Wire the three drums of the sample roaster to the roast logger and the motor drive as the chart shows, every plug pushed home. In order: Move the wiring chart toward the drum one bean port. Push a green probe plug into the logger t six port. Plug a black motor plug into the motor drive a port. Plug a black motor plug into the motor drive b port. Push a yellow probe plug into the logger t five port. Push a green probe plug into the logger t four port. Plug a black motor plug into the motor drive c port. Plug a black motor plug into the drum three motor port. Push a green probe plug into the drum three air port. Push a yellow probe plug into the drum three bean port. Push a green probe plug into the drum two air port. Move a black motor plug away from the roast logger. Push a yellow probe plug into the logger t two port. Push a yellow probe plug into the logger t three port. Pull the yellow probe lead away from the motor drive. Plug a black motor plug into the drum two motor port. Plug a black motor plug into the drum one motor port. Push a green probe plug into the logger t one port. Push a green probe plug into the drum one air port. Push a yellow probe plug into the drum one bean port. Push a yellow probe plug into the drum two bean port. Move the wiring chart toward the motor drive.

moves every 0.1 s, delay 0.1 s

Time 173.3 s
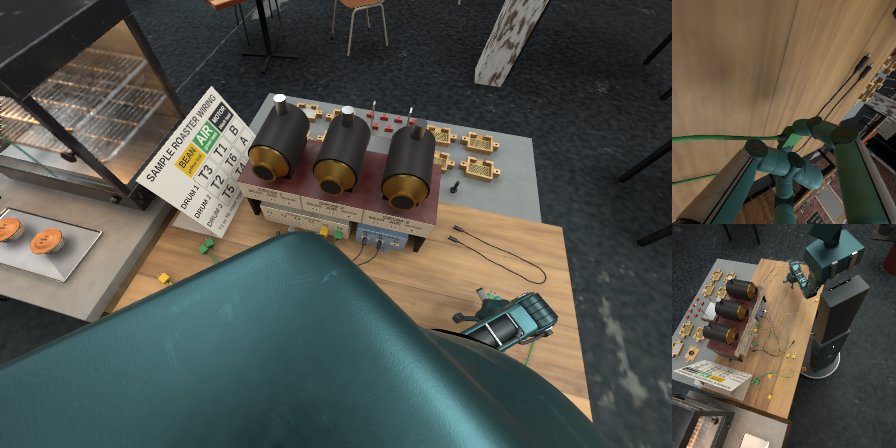C561 R599694297531579552540439568031t500529607i518510651m482510651e533641247 E561560

R440498519501496500500
R440498519501496500500
R440499518501496500500
R441499518501495500500
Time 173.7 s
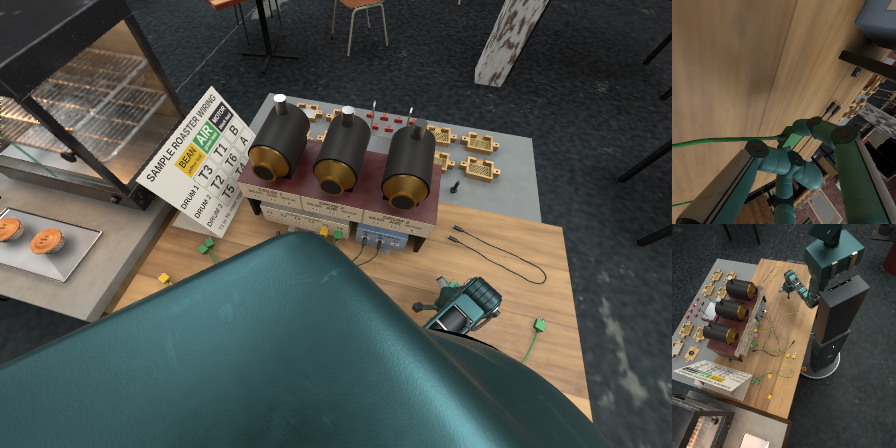C561 R576694304529579554537438570031t500529607i518510651m482510651e518644241 E561560

R440499518501495501500
R440499519500496501500
R441500519500496501500
R442500519501495500500
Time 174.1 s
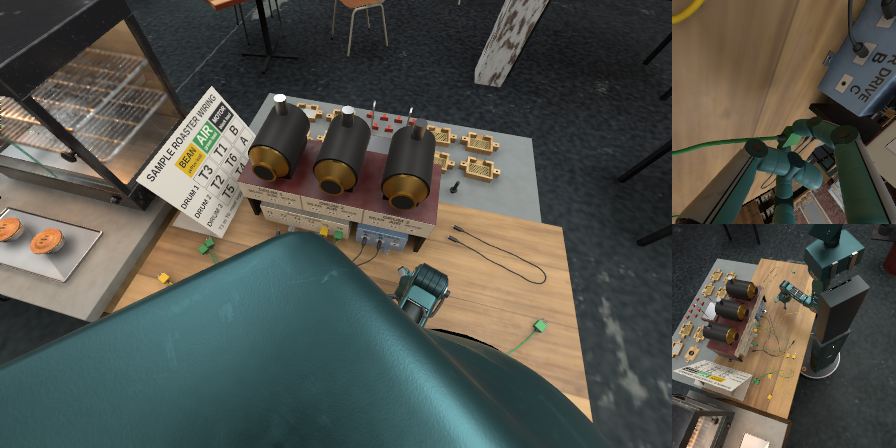C561 R548693313526579556532439572030t500529607i518510651m482510651e511644234 E561560

R443500519501495500500
R443500519501496501500
R442500519500496501500
R441500520500496501500
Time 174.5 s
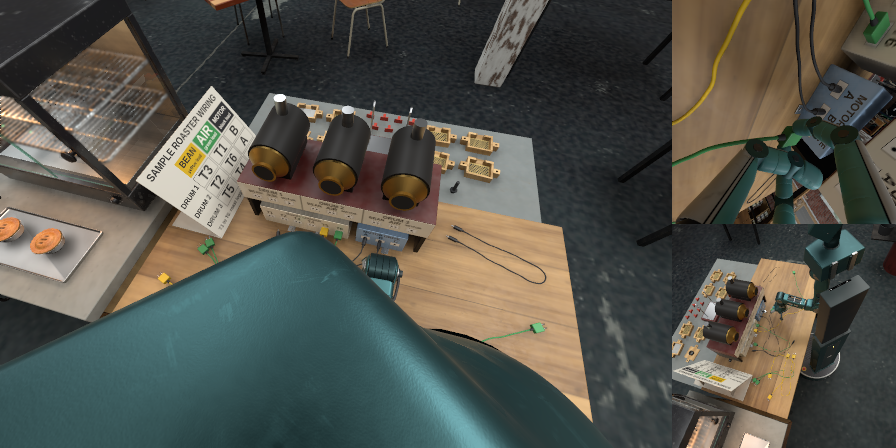C561 R527693319524578557528438573031t500529607i518510651m482510651e511644234 E561560

R440501521500495501500
R440501522501495501500
R441502522500496501500
R443503522500496501500
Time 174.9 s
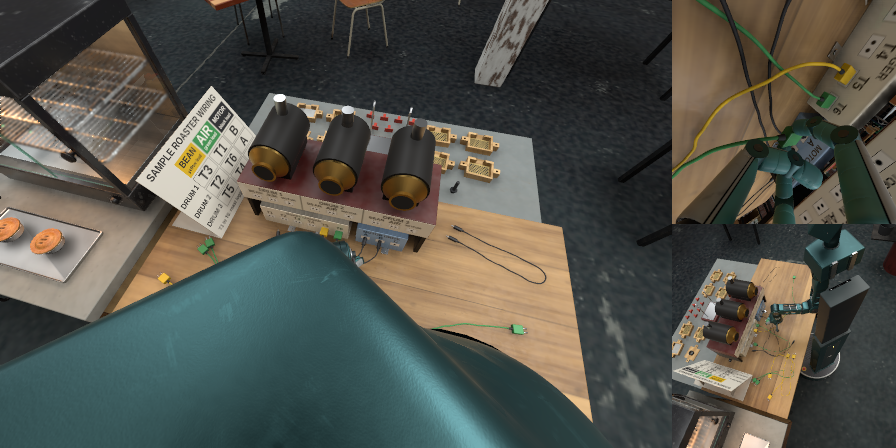C561 R499694329520578559524438575031t500529607i518510651m482510651e510644243 E561560

R447504522500496502500
R454505520500496502500
R464506518499497501500
R472507516
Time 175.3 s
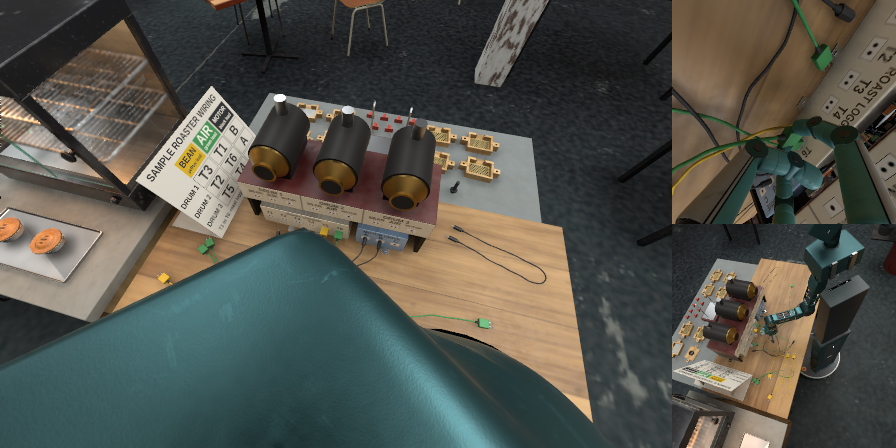C561 R481696337517579559521439576031t500529607i518510651m482510651e503642255 E561560

R480508515499498501500
R486509513499498501500
R492507512
R497504511
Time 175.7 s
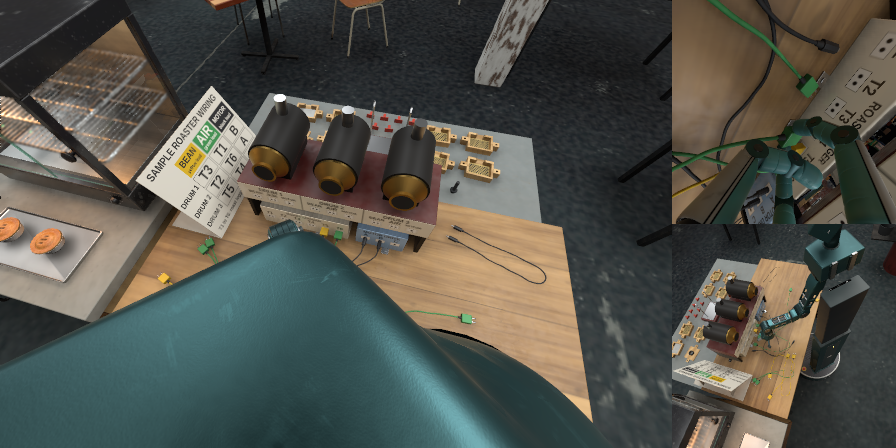C561 R476699342516579559520439577031t500529607i518510651m482510651e499639262 E561560

R501501508
R502500505
hold
hold
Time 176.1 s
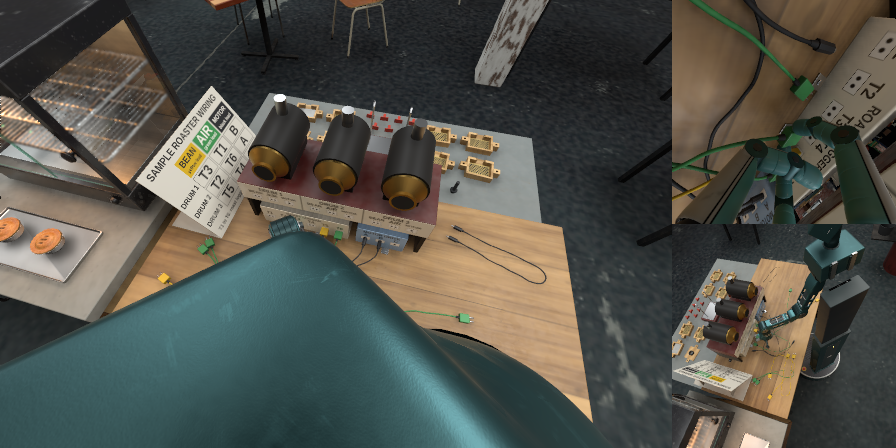C561 R476700344515580559520439577031t500529607i518510651m482510651e498638264 E561560

hold
R500500500
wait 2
R501500505502501501500
R502501509503502502500
R503501511
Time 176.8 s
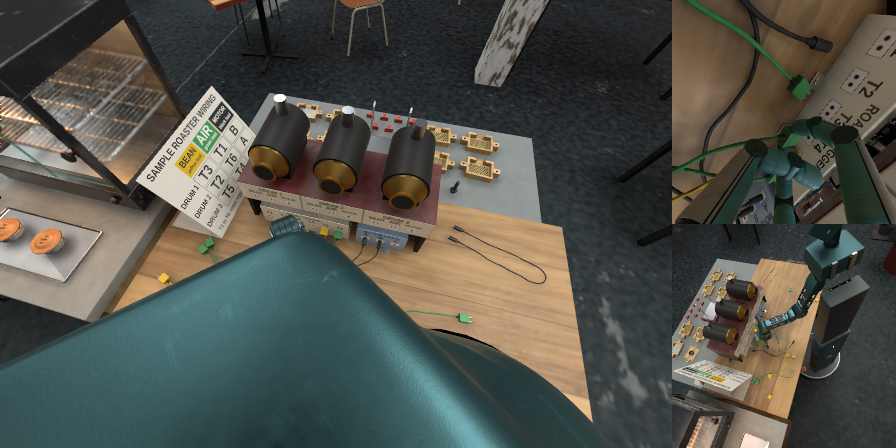C561 R476700347515578560522438575030t500529607i518510651m482510651e499638265 E561560

R503500510
R502499508
R501500505
R501500504
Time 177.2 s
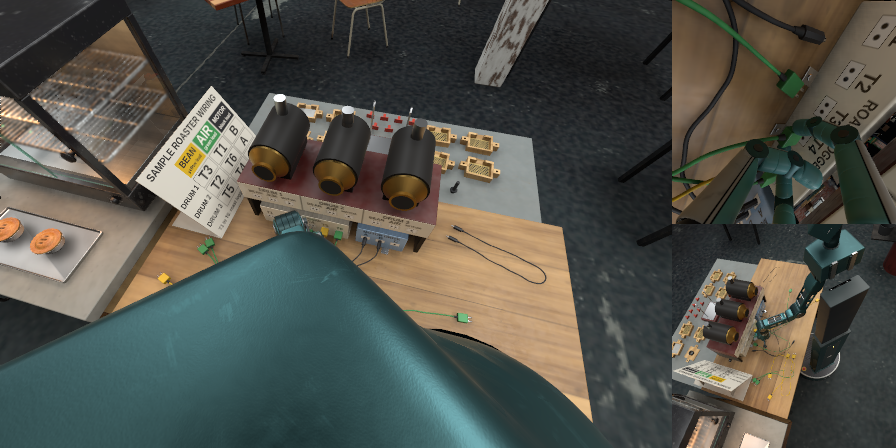C561 R477700349515578560522438575031t500529607i518510651m482510651e498637267 E561560

R501500503
R501500504
R501500504
R501499505
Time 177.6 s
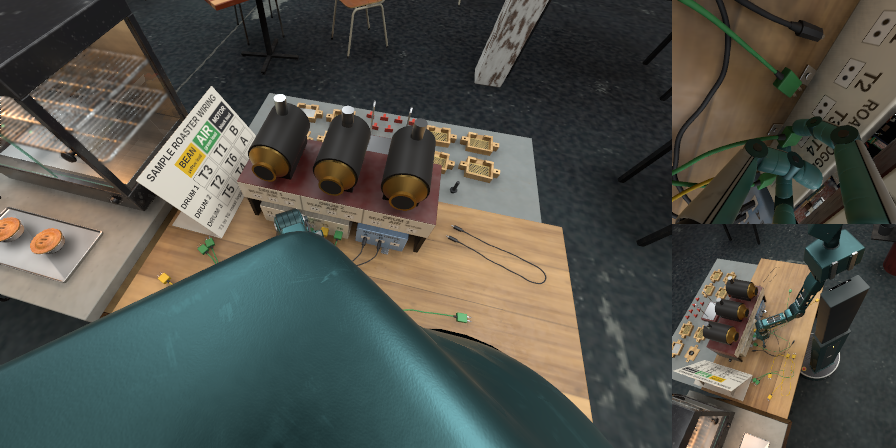C561 R477700351515578560522438575030t500529607i518510650m482510651e498636269 E561560

R502499507
R502499508
R502499508
R502500508
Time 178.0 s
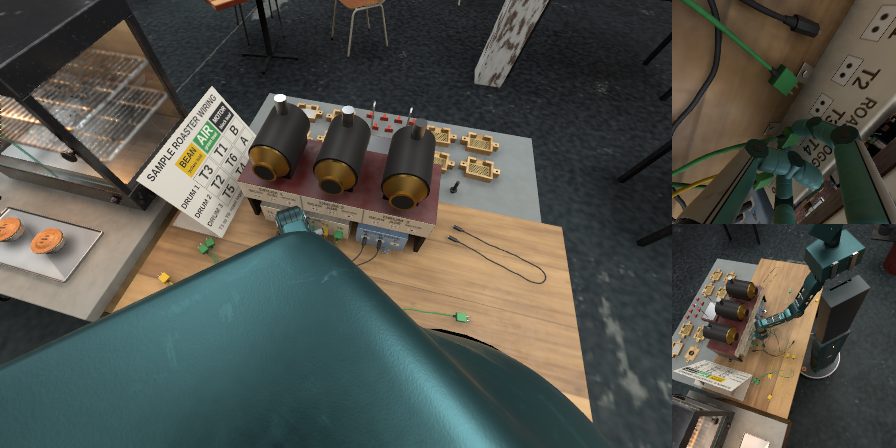C561 R478700353515579560522438575030t500529607i517510650m482510651e498636271 E561560

R502500509
R502499510
R502499512
R503499513
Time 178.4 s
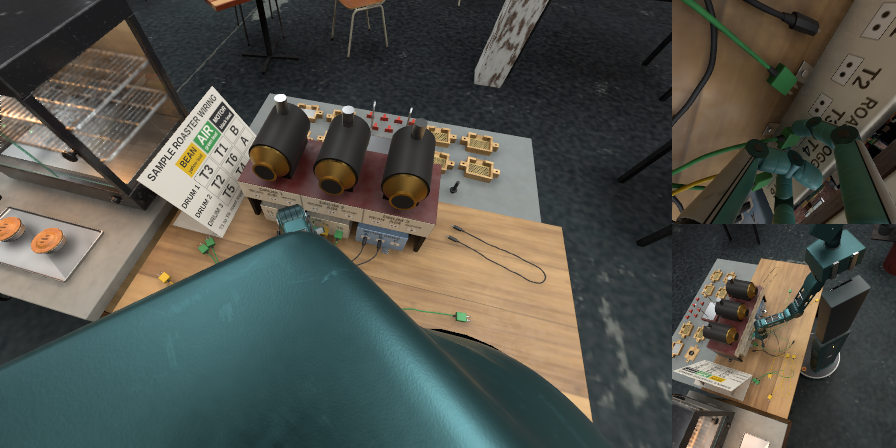C560 R479700355515579560522438576030t500529607i517510650m482511651e498635273 E561560

R503499513
R502499511
R502498509
R501499505
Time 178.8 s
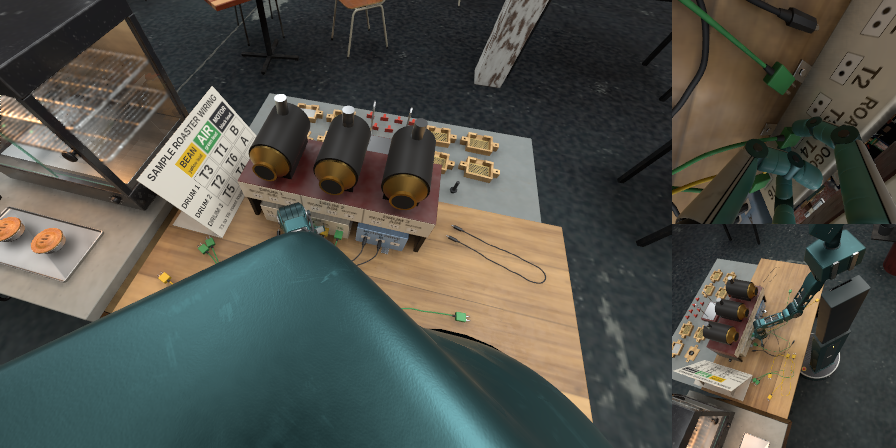C560 R479700355515579560522439576030t500529607i517510650m482510650e498635274 E561560

R500499501
R500499500
hold
hold
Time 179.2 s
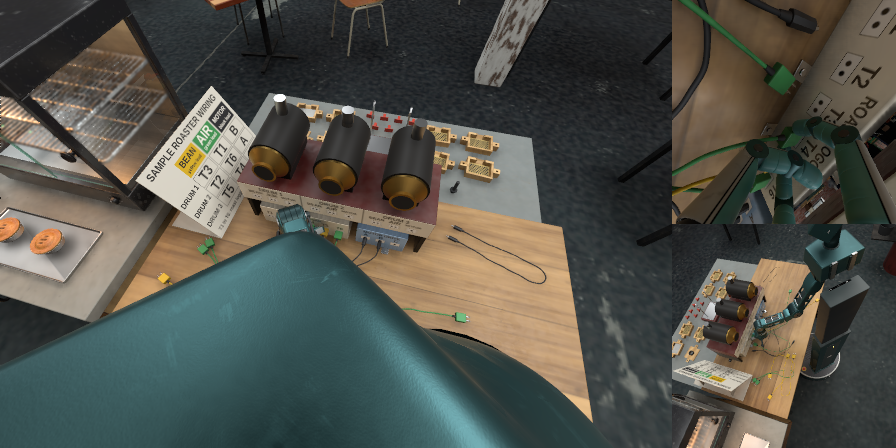C561 R478700353515578560522438575030t500529607i517510650m482511651e498635271 E561560

R500499501i503502499m498501499
Ri508504498m492504498
hold
Ri509505499m492504498
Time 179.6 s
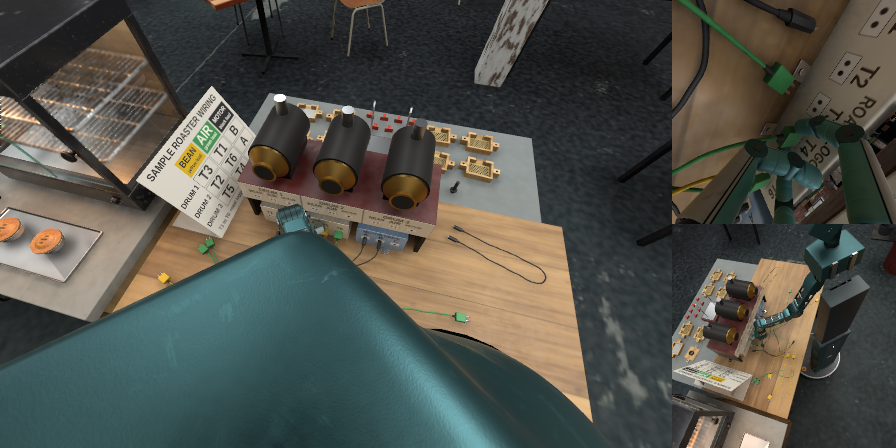C561 R478700354515578561522438575040t500529607i524514648m476514649e498635271 E561560

Ri504503502m495503502
Ri501501503m499501503
Ri498499503m501499503
Ri498499502m505497503
